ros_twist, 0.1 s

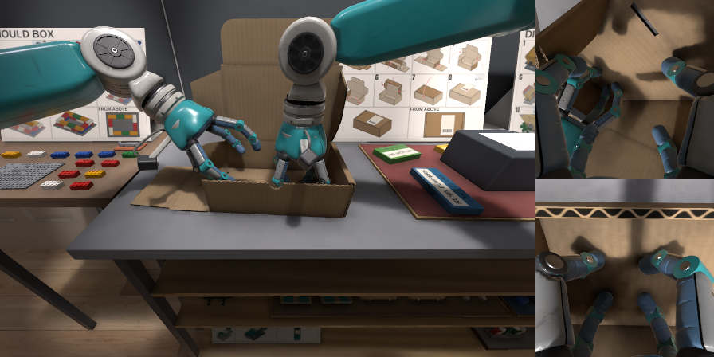R 457 -55 13, 0 -1 -100, 74 67 -1, 47, tips 0 -33 121, 27 0 121, 0 27 120, -26 0 121. L 469 60 56, -3 -70 -72, 4 71 -70, 89, tips 0 51 123, 52 0 123, 0 -51 123, -52 0 123. Base. Head 0 36. Camera 162 0 240, 81 0 -58, 0 -100 0

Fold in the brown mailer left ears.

right_twist: {linear: {x: 0.000, y: 0.000, z: 0.000}, angular: {x: 0.00, y: 0.00, z: 0.00}}
right_gripper: {position: 0.053}
right_thumb: {thumb_x: 0.000, thumb_y: 0.000, thumb_z: 0.000}
right_index: {index_x: 0.000, index_y: 0.000, index_z: 0.000}
right_middle: {middle_x: 0.000, middle_y: 0.000, middle_z: 0.000}
right_ring: {ring_x: 0.000, ring_y: 0.000, ring_z: 0.000}
left_twist: {linear: {x: -0.006, y: -0.048, z: 0.001}, angular: {x: 0.00, y: 0.00, z: 0.00}}
left_gripper: {position: 0.089}
left_thumb: {thumb_x: 0.000, thumb_y: 0.000, thumb_z: 0.000}
left_index: {index_x: 0.000, index_y: 0.000, index_z: 0.000}
left_middle: {middle_x: 0.000, middle_y: 0.000, middle_z: 0.000}
left_ring: {ring_x: 0.000, ring_y: 0.000, ring_z: 0.000}
cmd_vel: {linear: {x: 0.000, y: 0.000}, angular: {z: 0.00}}
head: {pan: 0.00, tilt: 0.00}
